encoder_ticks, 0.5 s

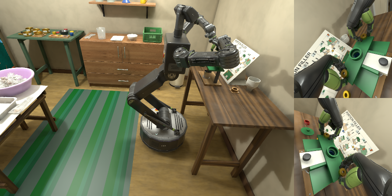R joints 118 49 -95 132 87 -64 50, 372 -82 983, 0 0 -100, 79 61 0, 21, tips 12 28 124, 24 64 125, 6 64 125, -10 42 56, -22 41 51. L joints 131 47 -108 133 87 -60 58, 372 92 984, 0 1 -100, -85 52 0, 19, tips 13 -30 124, 24 -65 126, 6 -62 125, -10 -42 56, -22 -42 51. Torso joints 308. Base. Camera -157 -1244 1476, -2 80 -60, 100 5 3
3396,2608,963,3546,3037,1319,2620,21,12,28,124,24,64,125,6,64,125,-10,42,56,-22,41,51,3535,2585,822,3559,3042,1364,2713,19,13,-30,124,24,-65,126,6,-62,125,-10,-42,56,-22,-42,51,308,0,0,2048

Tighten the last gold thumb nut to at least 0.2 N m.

3493,2393,904,3539,3017,1032,3316,1,16,39,122,23,60,124,6,59,123,-10,43,56,-21,41,51,3261,2633,1059,3389,3358,1327,1881,4,14,-40,121,23,-58,124,6,-59,123,-11,-42,56,-21,-42,51,307,0,0,2048
